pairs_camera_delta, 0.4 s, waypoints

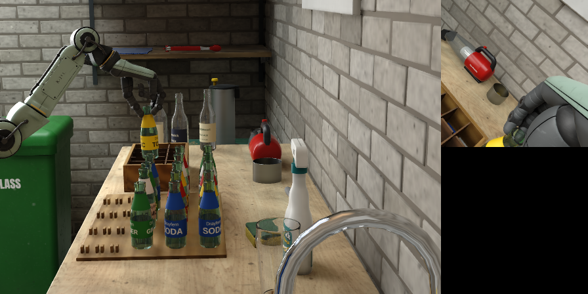R -211 -105 1958, 20 95 24, 93 -26 26, 16, tips 19 39 148, 31 74 150, 8 74 150, -13 51 68. Base. Camera 1466, -1 -98 -22

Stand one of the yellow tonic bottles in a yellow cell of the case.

position x=-30 y=-32 z=+143 rotation rx=-1.5 ry=+0.9 rz=-0.6 grip=-14 thumb thumb_x=+2 thumb_y=+19 thumb_z=-6 index index_x=-2 index_y=-10 index_z=-3 middle middle_x=+0 middle_y=-8 middle_z=-3 ring ring_x=+0 ring_y=-1 ring_z=+0 | base forward=+0 left=+0 turn_left=+0.0
